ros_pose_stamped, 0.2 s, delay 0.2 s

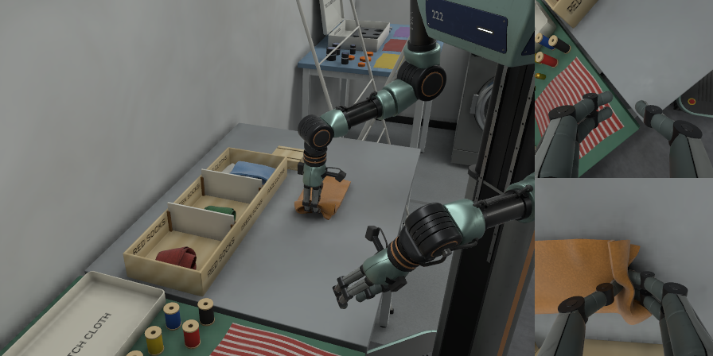R 296 -260 24, -6 -7 -100, 67 73 -10, 1, tips 0 -9 143, 12 10 145, -12 9 145. L 431 169 105, 33 -42 -85, -94 -8 -33, 29, tips 0 24 145, 12 -22 147, -12 -23 147. Base. Camera 857 807 800, -32 -81 -50, -93 37 -1
right_pose: {position: {x: 0.2961, y: -0.2599, z: 0.0243}, orientation: {x: -0.363, y: -0.931, z: 0.045, w: 0.017}}
right_gripper: {position: 0.0013}
right_thumb: {thumb_x: 0.0000, thumb_y: -0.0089, thumb_z: 0.1433}
right_index: {index_x: 0.0115, index_y: 0.0097, index_z: 0.1453}
right_middle: {middle_x: -0.0115, middle_y: 0.0093, middle_z: 0.1452}
left_pose: {position: {x: 0.4312, y: 0.1689, z: 0.1052}, orientation: {x: 0.680, y: -0.679, z: 0.274, w: 0.032}}
left_gripper: {position: 0.0290}
left_thumb: {thumb_x: 0.0000, thumb_y: 0.0236, thumb_z: 0.1453}
left_index: {index_x: 0.0115, index_y: -0.0224, index_z: 0.1469}
left_middle: {middle_x: -0.0115, middle_y: -0.0227, middle_z: 0.1465}
base: {forward: 0.0000, left: 0.0000, turn_left: 0.000}

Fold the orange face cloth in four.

right_pose: {position: {x: 0.2936, y: -0.2632, z: 0.0479}, orientation: {x: -0.363, y: -0.932, z: 0.022, w: 0.009}}
right_gripper: {position: 0.0000}
right_thumb: {thumb_x: 0.0000, thumb_y: 0.0020, thumb_z: 0.1382}
right_index: {index_x: 0.0115, index_y: 0.0001, index_z: 0.1414}
right_middle: {middle_x: -0.0115, middle_y: -0.0007, middle_z: 0.1412}
left_pose: {position: {x: 0.4312, y: 0.1688, z: 0.1054}, orientation: {x: 0.680, y: -0.679, z: 0.274, w: 0.032}}
left_gripper: {position: 0.0293}
left_thumb: {thumb_x: 0.0000, thumb_y: 0.0229, thumb_z: 0.1453}
left_index: {index_x: 0.0115, index_y: -0.0218, index_z: 0.1468}
left_middle: {middle_x: -0.0115, middle_y: -0.0228, middle_z: 0.1465}
